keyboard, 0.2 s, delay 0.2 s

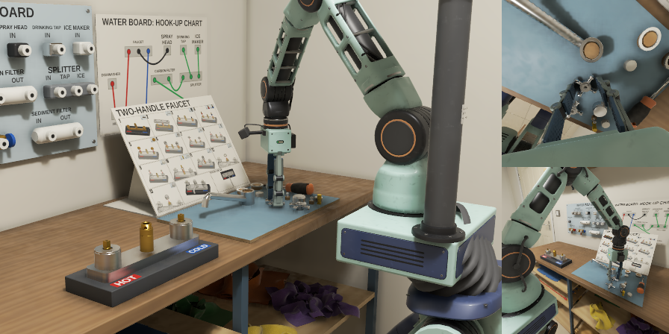R 67 430 1619, 0 100 0, -21 0 98, 50. Base. Camera 467, 0 21 98, 100 -1 0

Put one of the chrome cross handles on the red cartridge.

> x40
